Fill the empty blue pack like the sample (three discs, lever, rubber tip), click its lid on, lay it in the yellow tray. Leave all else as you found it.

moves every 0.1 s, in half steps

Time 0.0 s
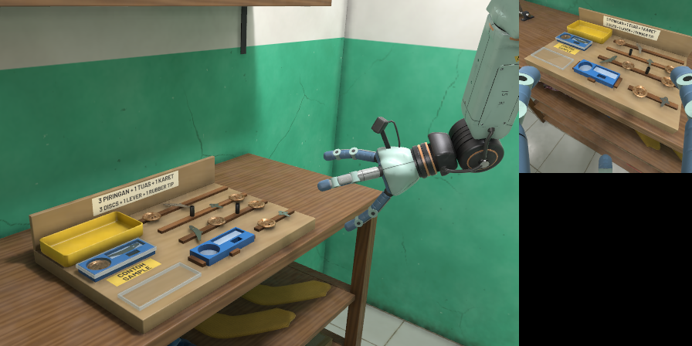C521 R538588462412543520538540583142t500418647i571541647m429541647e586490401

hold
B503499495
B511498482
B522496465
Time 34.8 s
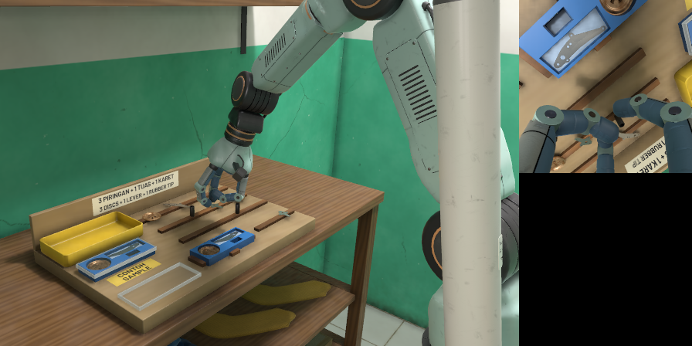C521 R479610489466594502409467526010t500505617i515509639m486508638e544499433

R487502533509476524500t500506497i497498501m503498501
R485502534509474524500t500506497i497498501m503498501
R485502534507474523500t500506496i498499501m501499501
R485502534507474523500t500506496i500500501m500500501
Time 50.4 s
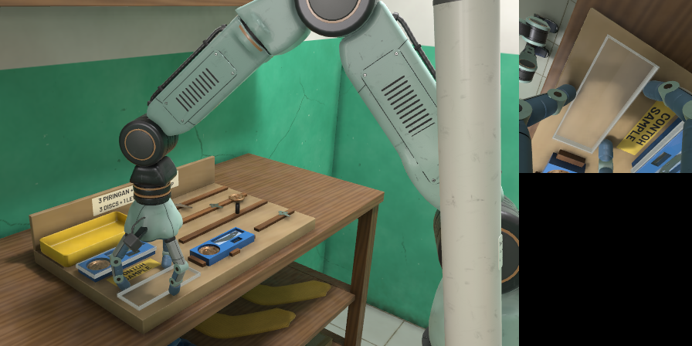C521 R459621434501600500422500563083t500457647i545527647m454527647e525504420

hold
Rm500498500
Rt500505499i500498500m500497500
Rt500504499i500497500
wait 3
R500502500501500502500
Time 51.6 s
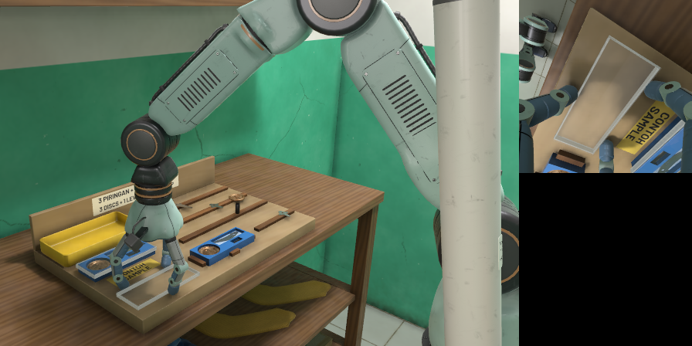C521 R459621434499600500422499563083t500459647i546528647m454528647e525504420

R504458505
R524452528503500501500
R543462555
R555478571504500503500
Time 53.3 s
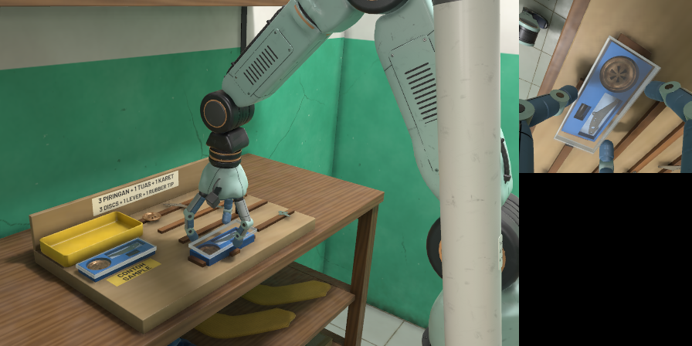C521 R485615467496600507423493563083t500459647i546528647m454528647e541497425

R498510501
R500508500
R499504503
R499502507
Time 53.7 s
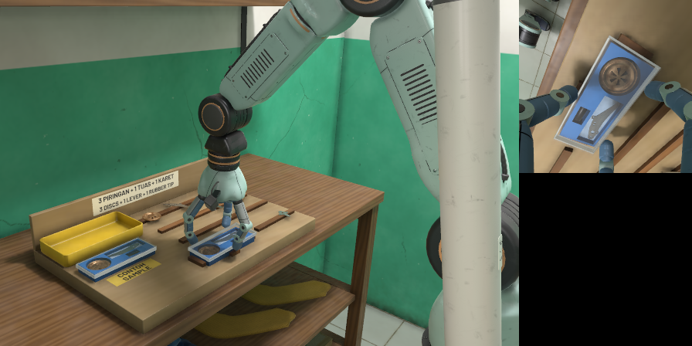C521 R484617467497600505423494563083t500459647i546528647m454528647e540498426

R499504507497500499500
R499506503494500496500
R498506501493500494500
R500506500493500494500
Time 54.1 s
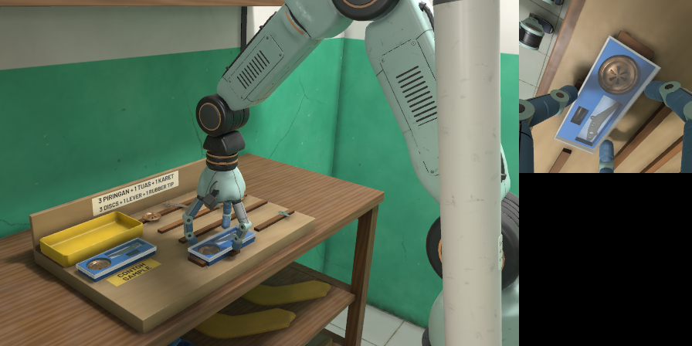C521 R484618468499600502423498563083t500459647i546528647m454528647e538499428

R499504498
R501504497
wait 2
Rt500503499i500498500m500498500
Rt500501500i500499500m500499500
Rt500499500i501501500m499501500
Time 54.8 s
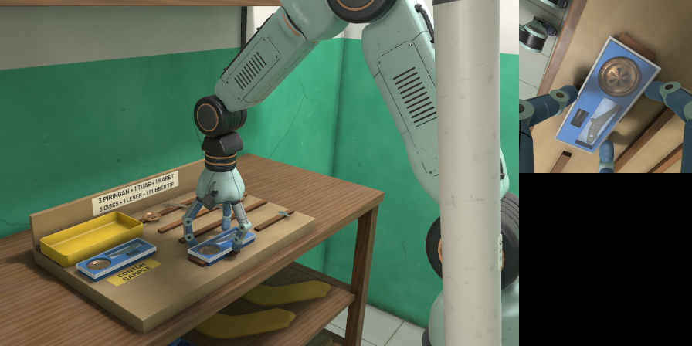C521 R484619468501600500423500563084t500458647i546529647m454529647e538500429

Rt500497500i503501500m497501500
R500500500t500497500i503501500m497501500
R500496500
R500484500
R504472498
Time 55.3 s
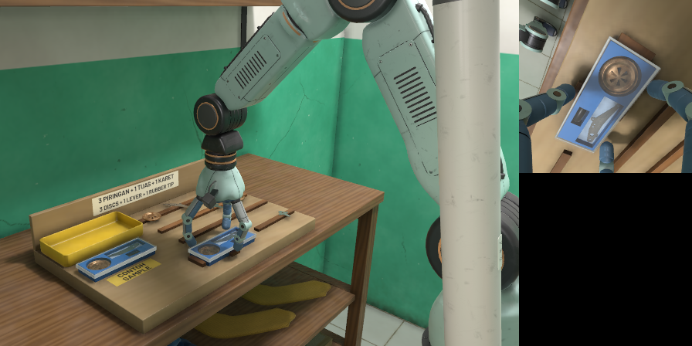C521 R484617468501600500423500563089t500455647i548530647m451530647e538500428

R516478488t500494500i500499500m500499500
R529490477t500493500i498497500m502498500
R528500476t500493500m503497500
R522506481498500501500
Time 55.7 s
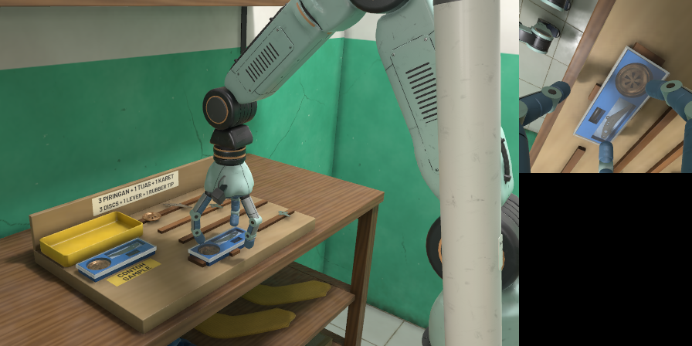C521 R489615464500600500423500563091t500449647i547528647m453528647e543496425

R513510490
R505514497500500500500
R500516500
R500516500
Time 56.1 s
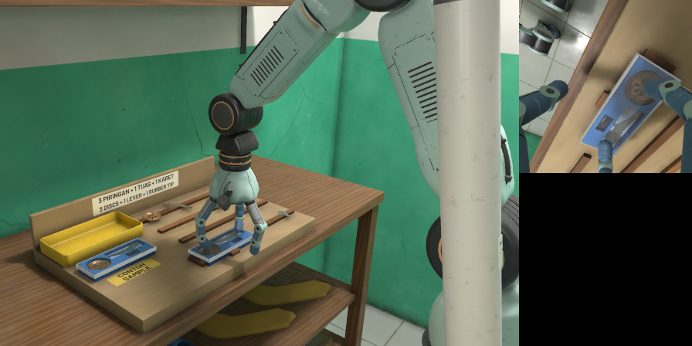C521 R491617463500600500423499563090t500447647i546526646m454526647e543496425

R500520500
R500522500
R502522499i499500501
hold
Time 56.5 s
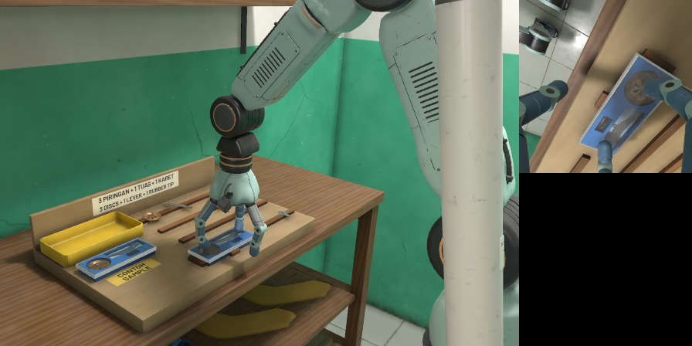C521 R491617463498600501423498563090t500447647i547526646m453526646e543496425

Rm501501501
hold
R502518499i498501502
R502508499
R500496500m502501502
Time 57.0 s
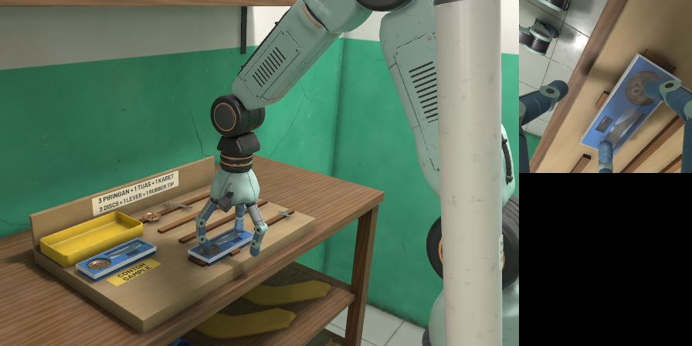C521 R491617463499600501423498563090t500447647i546527647m454527646e544496424

R495490503
R485486505m501500500
R465490510i500500499m500499499
R450496515m499499499
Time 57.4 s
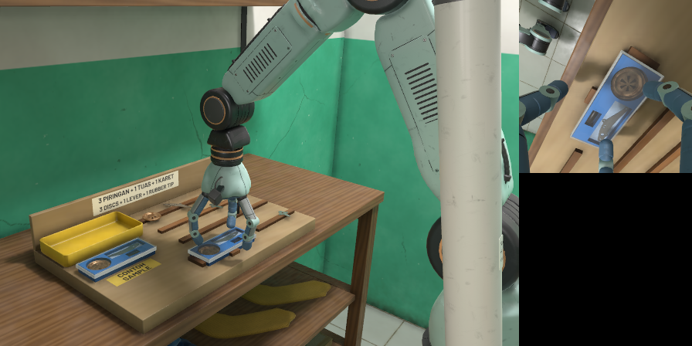C521 R485615464500600500423500563089t500447647i545527647m455527647e542497425

R458504513i501500499
R477514507
R490520502
R498522501
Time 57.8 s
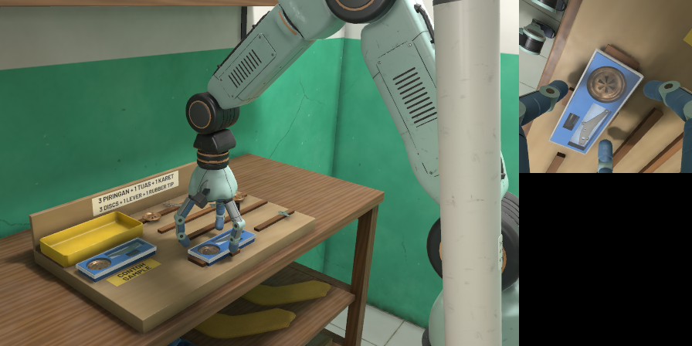C521 R481618466500600500423500563089t500447647i546527646m454526646e537500428

R502518499
R502510499
R503502496
R506500495
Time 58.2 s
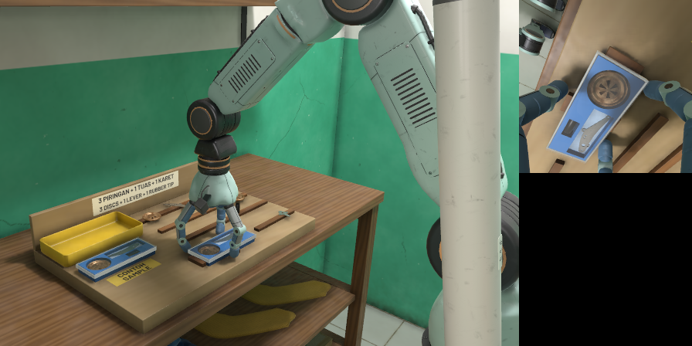C521 R481620465500600500423500563090t500447647i546527646m454526646e536501429

hold
Ri500499500
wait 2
Rt500513499
hold
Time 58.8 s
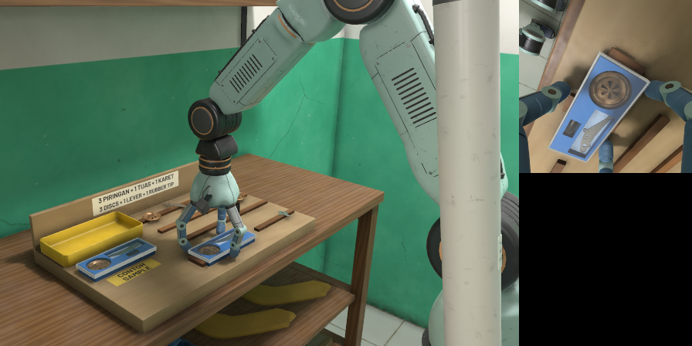C521 R482620465500600500423500563086t500454647i546528646m454527646e536500428

Rt500512499
Rt500509500
Rt500509500
hold
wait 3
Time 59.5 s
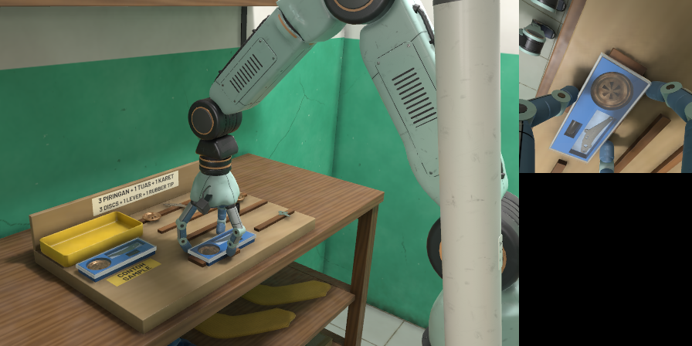C521 R482620465500600500423500563083t500460647i546529646m454529646e536500428

hold
R498480501
R491462500
R463460502497500504500
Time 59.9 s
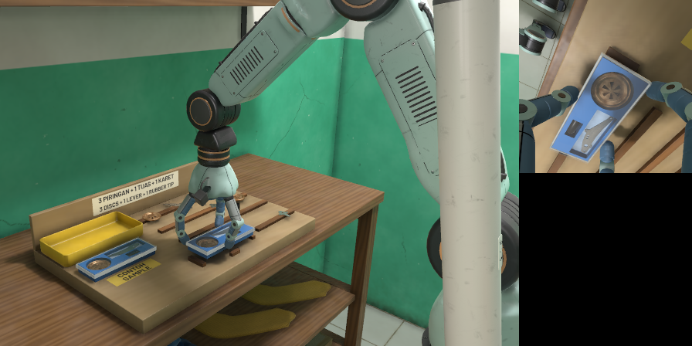C521 R480614465500600500423500563083t500460648i546529646m454529646e538499427

R431466504494500505500
R412476506492500506500
R408486506491500509500
R405488505491500509500
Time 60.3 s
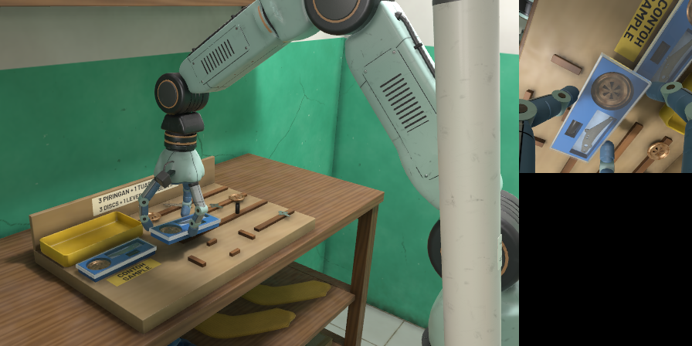C521 R461610466495600493423500563083t500460648i546529646m454529646e531504430

R404488503491500509500
R407490504491500509500
R408490506491500509500
R405490505491500509500
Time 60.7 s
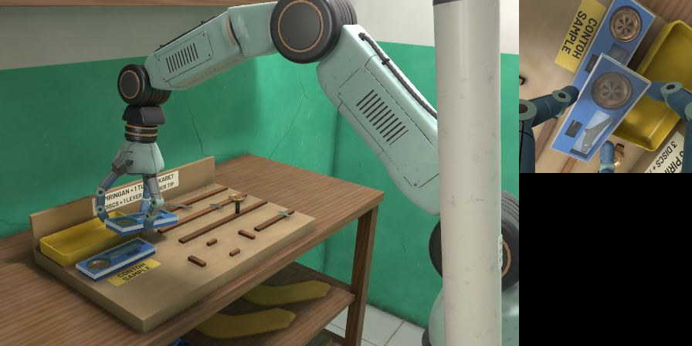C521 R440607466490598486423501563083t500460648i546529646m454529646e520515435

R407490504491500509500
R418490505493500508500
R429490504494500507500
R446494503496500506500
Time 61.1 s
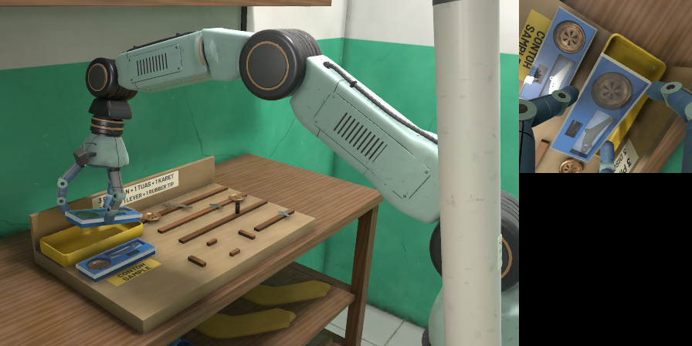C521 R423605467485597481423501563083t500460648i546529646m454529646e509529438

R463496502496500506500
R483496501
hold
R500500500
hold
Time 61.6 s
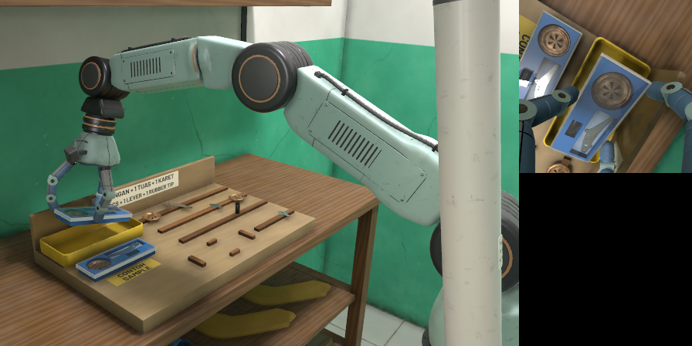C521 R419605467483596479423500563083t500460648i546529646m454529646e506534439

R500502500
R499512498
R498526496
R498534496
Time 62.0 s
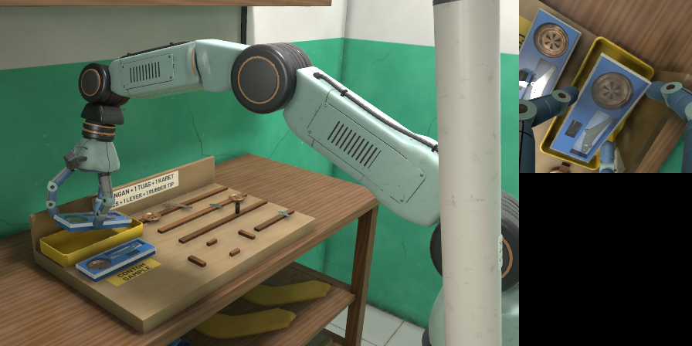C521 R419608466483596479422500563083t500460648i546529646m454529646e506534439

R499532498
R500524500
R500518500
hold
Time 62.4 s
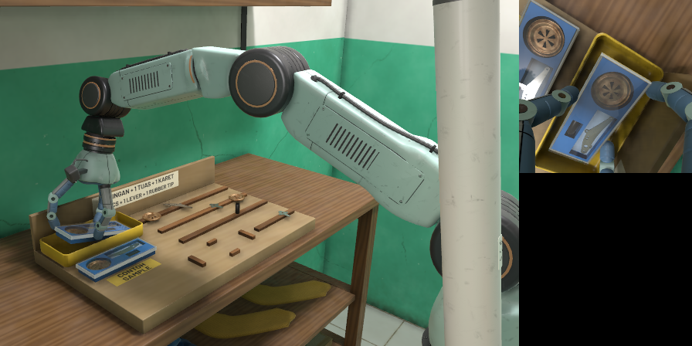C521 R419613466483596480423500563083t500460648i546529646m454529646e505536440

R500502500
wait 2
Rt500503500i500498500m500499500
Rt500499500i500499500m500500501
Rt500498500i502501500m498501500
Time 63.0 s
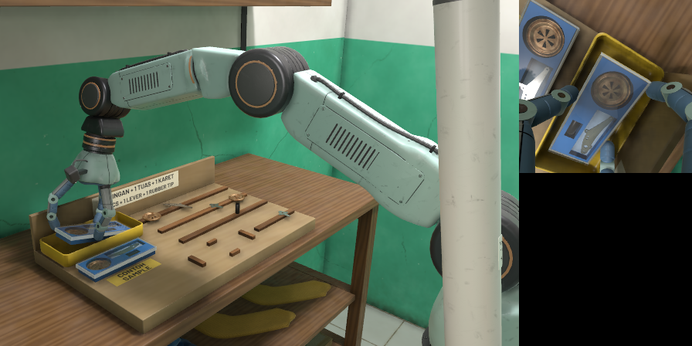C521 R419613466483596480423500563085t500459648i546530646m454530647e505536439

Rt500496500i504502500m496502500
Rm496502500
Rt500491500i502500500m498500500
Rt500491499i498497500m502497500
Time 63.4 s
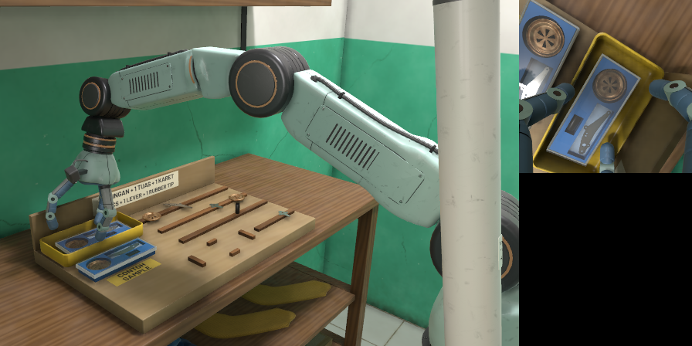C521 R419613466483596480423500563093t500452648i549531647m450531647e505536440

Rt500492499
Ri498497500m502497500
Rt500498500
Rt500499500
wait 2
R500498500
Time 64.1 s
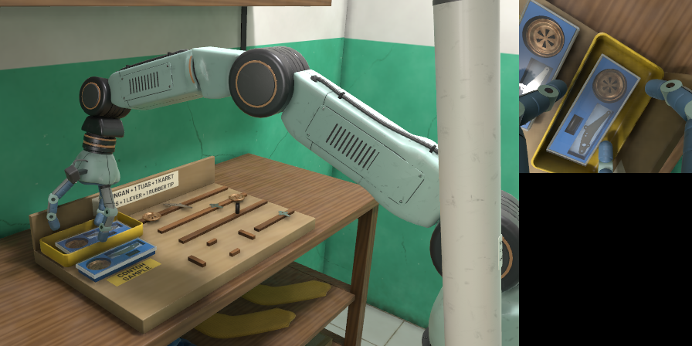C521 R419613466483596480423500563093t500446647i548528647m453528647e505536440

R502486499
R504468498
R513450494503500501500
R527436487510500507500
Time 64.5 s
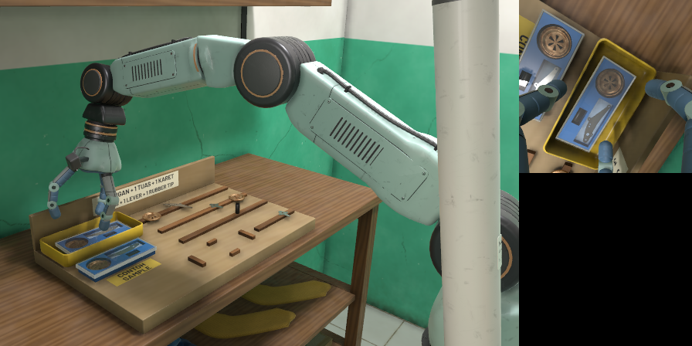C521 R421605465482597481423498563093t500446647i548528647m453528647e507532438

R540440481518502509500
R550458474524504513500
R553476473526504517500
R555480472526504517500
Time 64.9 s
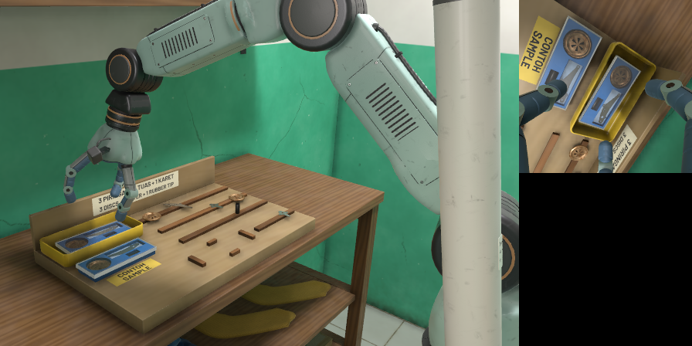C521 R431597461470596499426478563093t500446647i548528647m453528647e522510429

R553482475526504514500
R546486476524502513500
R537488480519502511500
R527490487512502507500
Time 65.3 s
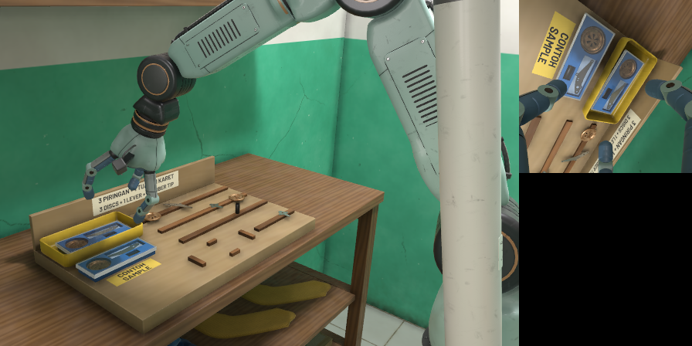C521 R440594457461591515430460560093t500446647i548528647m453528647e536498421

R516496492508502503500
hold
hold
R500500500500500500500
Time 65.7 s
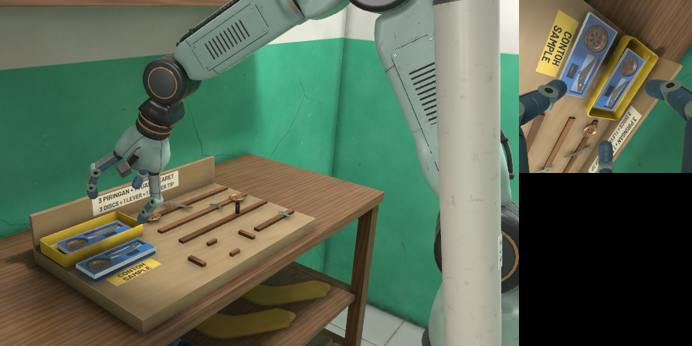C521 R442593456460590518431458559093t500446647i548528647m453528647e539496419

hold
hold
hold
hold
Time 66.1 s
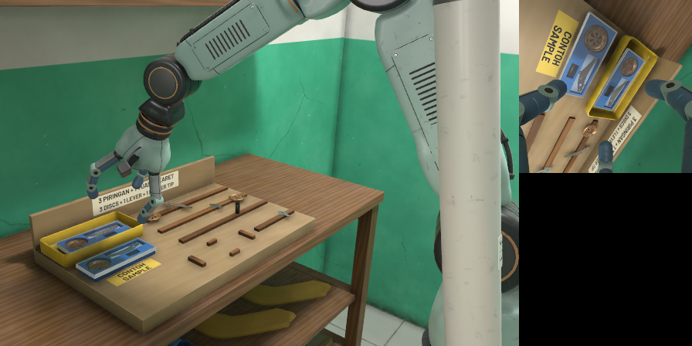C521 R442593456460590518431458559093t500446647i548528647m453528647e539496419

hold
hold
hold
hold
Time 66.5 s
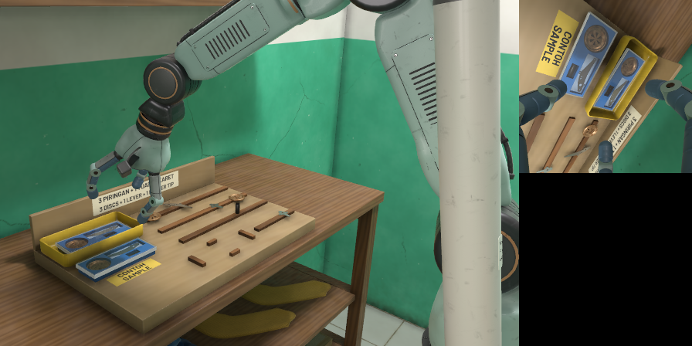C521 R442593456460590518431458559093t500446647i548528647m453528647e539496419

done
